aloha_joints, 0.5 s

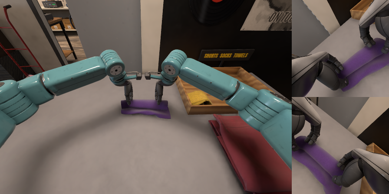R joints 86 20 -70 83 58 -88 61, 587 -60 891, -28 10 -95, 96 0 -28, 30, tips 15 24 124, 21 69 125, 4 70 125. L joints 93 24 -80 85 66 -82 63, 586 80 890, -28 -9 -96, -96 -1 28, 30, tips 15 -25 124, 21 -69 125, 4 -69 125. Torso joints 222. Base. Head 0 43. Camera 187 0 1281, 73 0 -68, 0 -100 0
[1.626, 0.422, -1.400, 1.487, 1.149, -1.426, 1.102, 0.31, 0.015, -0.025, 0.124, 0.021, -0.069, 0.125, 0.004, -0.069, 0.125, 1.508, 0.341, -1.219, 1.452, 1.017, -1.533, 1.058, 0.31, 0.015, 0.024, 0.124, 0.021, 0.069, 0.125, 0.004, 0.070, 0.125, 0.222, 0.000, 0.000, 0.000, 0.000, 0.749]

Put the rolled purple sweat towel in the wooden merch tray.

[1.626, 0.380, -1.390, 1.377, 1.204, -1.442, 1.030, 0.31, 0.015, -0.024, 0.124, 0.021, -0.069, 0.126, 0.004, -0.069, 0.125, 1.515, 0.303, -1.211, 1.346, 1.060, -1.539, 0.996, 0.31, 0.015, 0.024, 0.124, 0.021, 0.069, 0.125, 0.004, 0.070, 0.125, 0.223, 0.000, 0.000, 0.000, 0.000, 0.749]
